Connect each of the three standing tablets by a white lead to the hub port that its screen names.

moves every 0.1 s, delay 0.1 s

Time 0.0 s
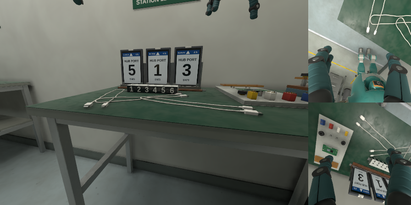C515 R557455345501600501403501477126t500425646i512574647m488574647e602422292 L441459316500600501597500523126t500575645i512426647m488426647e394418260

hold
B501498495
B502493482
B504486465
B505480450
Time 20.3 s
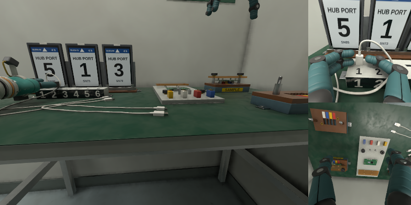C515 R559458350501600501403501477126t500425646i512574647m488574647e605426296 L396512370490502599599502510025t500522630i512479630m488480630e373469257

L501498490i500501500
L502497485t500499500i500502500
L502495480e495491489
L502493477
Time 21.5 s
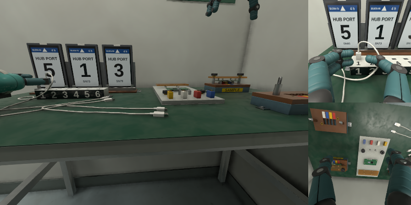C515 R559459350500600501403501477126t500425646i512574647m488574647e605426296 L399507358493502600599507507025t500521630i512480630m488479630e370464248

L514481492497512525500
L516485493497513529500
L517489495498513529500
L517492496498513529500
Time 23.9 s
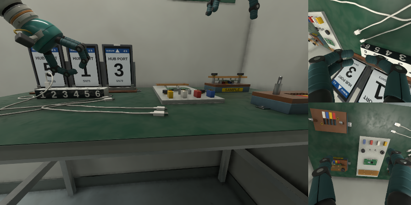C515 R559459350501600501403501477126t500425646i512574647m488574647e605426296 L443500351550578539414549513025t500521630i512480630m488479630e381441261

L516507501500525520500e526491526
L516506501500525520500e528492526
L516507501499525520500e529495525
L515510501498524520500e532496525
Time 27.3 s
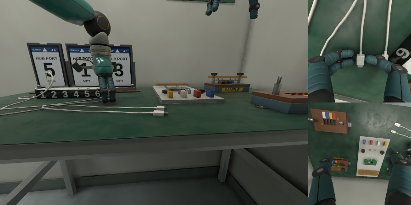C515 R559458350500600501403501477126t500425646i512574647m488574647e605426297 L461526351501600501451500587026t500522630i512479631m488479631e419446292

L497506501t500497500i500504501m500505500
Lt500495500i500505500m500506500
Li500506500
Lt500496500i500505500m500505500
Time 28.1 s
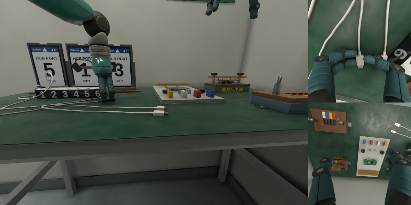C515 R559458350500600501403501477126t500425646i512574647m488574647e605426297 L461526351501600501451499587013t500517629i512487630m488486630e419447292

Li500504500
L499505500i500504501
Li500504501
hold
Li500504501
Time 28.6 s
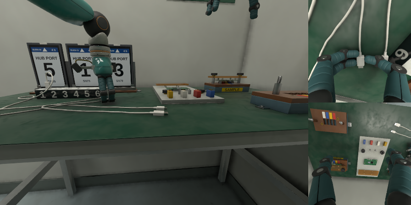C515 R559458350500600501403501477126t500425646i512574647m488574647e605426297 L461526351501600501451500587013t500519628i512491629m488487630e419447292

Lt500494499i500502499m500502499
Lt500485493i500509495m500510495
Lt500478486i500515490m500517490
L499504500t500478485i500517489m500518489
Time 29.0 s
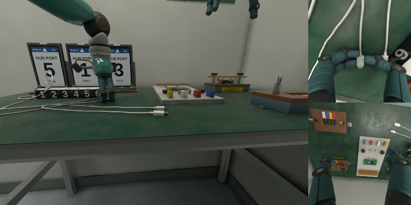C515 R559458350500600501403501477126t500425646i512574647m488574647e605426297 L461526351501600501451500587009t500516628i512493629m488487629e419447292

L499501500t500478485m500519489
L499497500i500517490
L499492500t500477484i500518489m500520489
L500488500m500521488
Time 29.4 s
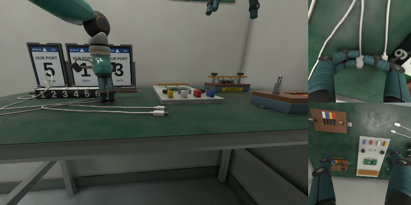C515 R559458350501600501403501477126t500425646i512574647m488574647e605426297 L461526351501600501451500587008t500515629i512493629m488487630e419446291

L500485500
L500485501
L500490501t500476482i500519487m500522487
hold
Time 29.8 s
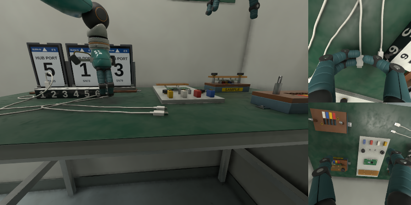C515 R559458350500600501403501477126t500425646i512574647m488574647e605426296 L461520351501600501451500587008t500515629i512493630m488487631e419444291

hold
hold
L498489499504505502500e498487495
L495479499508512505500e496478491
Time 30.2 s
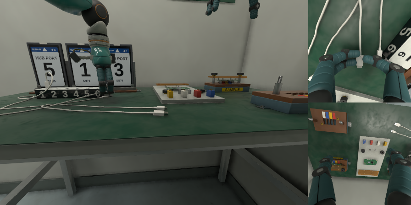C515 R559458350501600501403501477126t500425646i512574647m488574647e605426296 L461519351501600501451499587008t500515629i512493630m488487631e419444290

L493475500511518509500
L490479499512522512500
L488481500513525513500
L485485500512526512500e487482485
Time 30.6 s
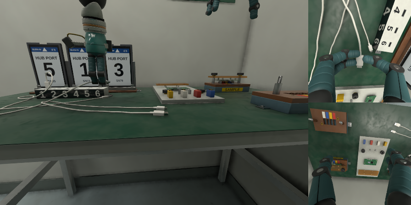C515 R559458350500600501403501477126t500425646i512574647m488574647e605426296 L457509351490598519479479596008t500515629i512493630m488487631e416434286

L484488501511526512500
L483489501511526511500
L481491501512527510500
L480492502512526510500
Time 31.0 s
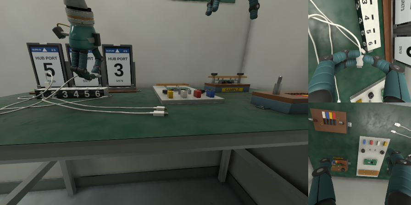C515 R559459350500600501403501477126t500425646i512574647m488574647e605426296 L449504352485590541522462590008t500515629i512493630m488487631e409428279

L479494502514525511500e474497478
L478495503516524511500
L476496503517522512500
L475498505519520514500
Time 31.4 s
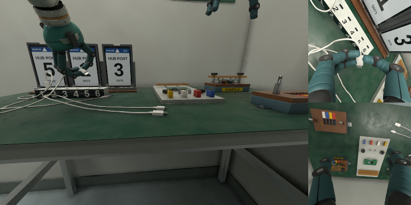C515 R560458350500600501403501477126t500425646i512574647m488574647e605426296 L440500354491576564558452565008t500515629i512493630m488487631e397427270

L475500506521517516500
L476501507521514517500
L478503508522511519500
L478504509522509520500
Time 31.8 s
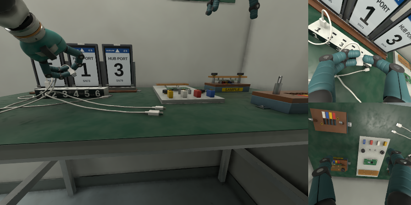C515 R559458350500600501403501477126t500425646i512574647m488574647e605426296 L430500357493552585582455534008t500515629i512493630m488487631e386434262

L480505511522508522500
L481507513521507523500
L483510515519506524500
L485511517517505524500
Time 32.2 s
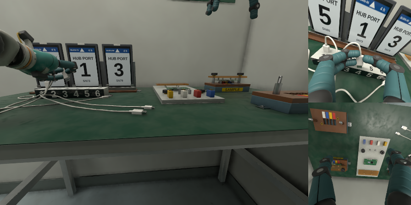C515 R559458350500600501403501477126t500425646i512574647m488574647e605426296 L421502362491521597596477514008t500515629i512493630m488487631e381446263

L490512518513502520500
L493511517508500514500e512515519
L497506511504500508500
L499502504
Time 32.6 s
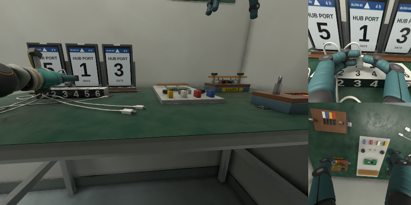C515 R559458350501600501403501477126t500425646i512574647m488574647e605426296 L417507369491502600600501509008t500515629i512493630m488487631e384455270

hold
hold
L499501502
L498503503
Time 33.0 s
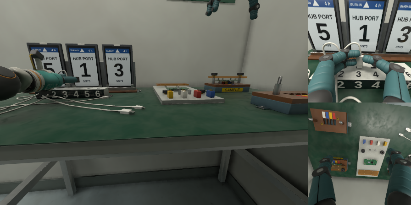C515 R559459350501600501403501477126t500425646i512574647m488574647e605426296 L416507370491502600600502509008t500515629i512493630m488487631e385456271

L499505504
L500504504
L500504504
L500504504
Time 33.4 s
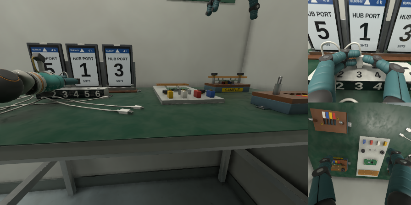C515 R559459350501600501403501477126t500425646i512574647m488574647e605426296 L416509371491502600600502509008t500515629i512493630m488487631e386457272

L500504502
L500504500
L500505500
L500506499
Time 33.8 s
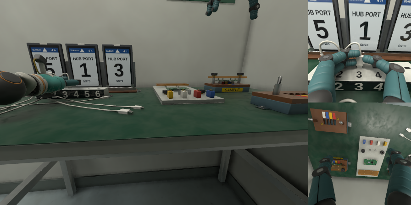C515 R559459350500600501403501477126t500425646i512574647m488574647e605426296 L416510372491501600600502509008t500515629i512493630m488487631e386458273

L500506499
hold
hold
L500508499
L500510498
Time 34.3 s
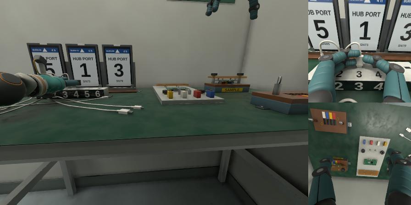C515 R559459350500600501403501477126t500425646i512574647m488574647e605426297 L416510372491501600600502509008t500515629i512493630m488487631e386458273

L500512498
L500513497
L500515497
L500514497
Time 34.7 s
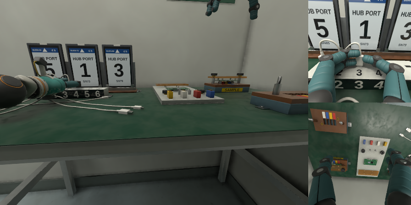C515 R559459350500600501403501477126t500425646i512574647m488574647e605426297 L416511372491500600600502509008t500515630i512493630m488487631e386459273

L500514497
hold
hold
L500509498
L500504499
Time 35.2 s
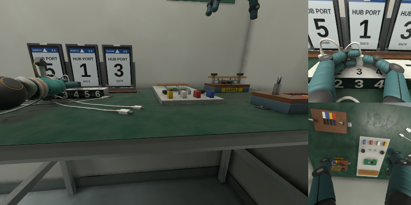C515 R559459350500600501403501477126t500425646i512574647m488574647e605426297 L416512372491500600600503509008t500514630i512493630m488487631e386460274

L500501500
L500499500
L500498500
hold
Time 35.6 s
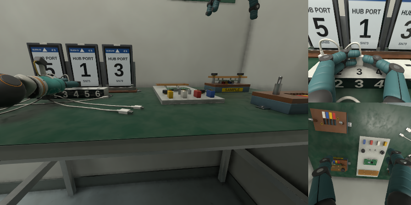C515 R559459350501600501403501477126t500425646i512574647m488574647e605426296 L416512372491502600600503509008t500515630i512493630m488487631e386459273

L500498500501500499500
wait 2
L500499500t500476482i500520487
L500500500t500482487i500513491m500516490
L500501500t500495495i500498497m500503496
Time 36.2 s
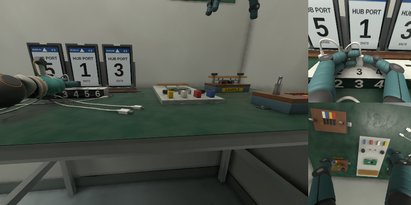C515 R559459350501600501403501477126t500425646i512574647m488574647e605426296 L416511371491502600600502509008t500515630i512493630m488487631e386459273

Lt500505500i500488500m500494499
L500501500t500507501i500486501m500493500
Lt500508501i500486502m500493500
L500501498t500504500i500494501
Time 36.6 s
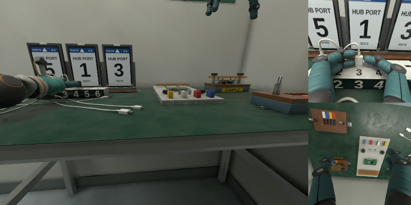C515 R559459350500600501403501477126t500425646i512574647m488574647e605426296 L416511372491501600600502509020t500519630i512483630m488482631e386459273

L500500495t500501500i500499500m500496500
L500499490
L501497485t500499500
L502495479
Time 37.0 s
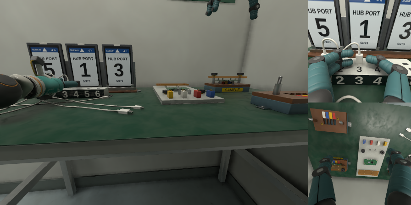C515 R559459350500600501403501477126t500425646i512574647m488574647e605426296 L416511369491502600600502509026t500522630i512479630m488478631e385459272

L503493477m500501500
L502495485m500502500
L501498495
L500500500
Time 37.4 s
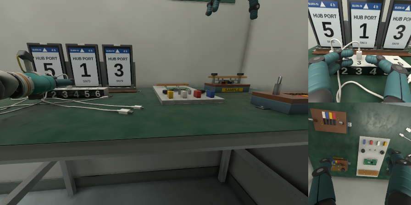C515 R559459350500600501403501477126t500425646i512574647m488574647e605426296 L417509361491502600600502509025t500521629i512479630m488479630e382457267

Lm500501500
L500498499500500499500t500501500
L504488493498497495500
L510478487495494489500
L518473482491490482500
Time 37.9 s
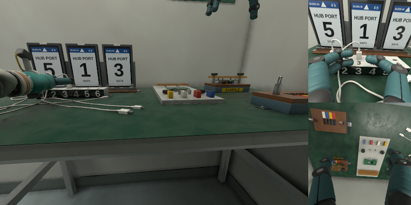C515 R559459350501600501403501477126t500425646i512574647m488574647e605426296 L418507360490503599599499511025t500522629i512479630m488480630e381455266

L525475478486487477500
L532480477483485476500
L538486476481485477500
L544491474478486478500
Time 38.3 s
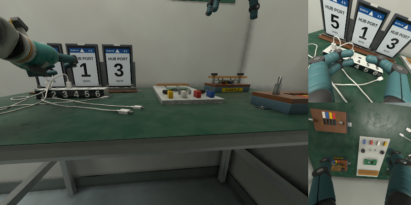C515 R559459350501600501403501477126t500425646i512574647m488574647e605426296 L427497351477526594591473530025t500522629i512479630m488480630e383445266

L548495471477487479500e530473517
L551499470476489480500
L552504471476490481500
L552509473475490481500
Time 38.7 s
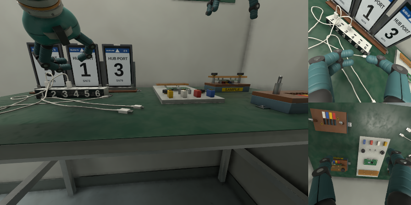C515 R560458350501600501403501477126t500425646i512574647m488574647e605426297 L448495338475562574572461557025t500522629i512479630m488480630e395434273

L549514475474490481500
L542518480473490482500
L535520484473489483500
L527521488473486485500
